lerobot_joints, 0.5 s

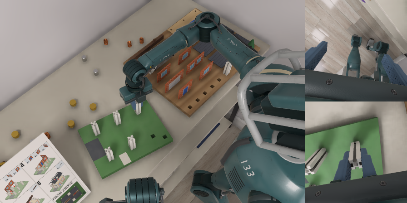R joints 85 52 -93 99 -94 83 97, 470 -253 81, -1 1 -100, -76 -65 0, 19. L joints 103 52 -79 123 -71 103 -106, 349 187 261, 0 0 -100, 0 -100 0, 110. Torso joints 370. Base. Camera 295 368 1114, 10 -53 -84, -98 -18 0
{"right_j1.pos": 85.0, "right_j2.pos": 51.9, "right_j3.pos": -93.5, "right_j4.pos": 99.3, "right_j5.pos": -93.7, "right_j6.pos": 83.3, "right_j7.pos": 97.1, "right_grip.pos": 18, "left_j1.pos": 102.6, "left_j2.pos": 52.0, "left_j3.pos": -78.6, "left_j4.pos": 123.0, "left_j5.pos": -71.5, "left_j6.pos": 103.3, "left_j7.pos": -106.1, "left_grip.pos": 100, "t1.pos": 370.0, "forward.pos": 0.0, "left.pos": 0.0, "turn_left.pos": 0.0}

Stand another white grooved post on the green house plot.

{"right_j1.pos": 84.4, "right_j2.pos": 51.8, "right_j3.pos": -93.7, "right_j4.pos": 99.0, "right_j5.pos": -94.2, "right_j6.pos": 82.6, "right_j7.pos": 97.0, "right_grip.pos": 0, "left_j1.pos": 102.6, "left_j2.pos": 52.0, "left_j3.pos": -78.6, "left_j4.pos": 123.0, "left_j5.pos": -71.5, "left_j6.pos": 103.3, "left_j7.pos": -106.1, "left_grip.pos": 100, "t1.pos": 370.0, "forward.pos": -0.1, "left.pos": 0.1, "turn_left.pos": 0.0}
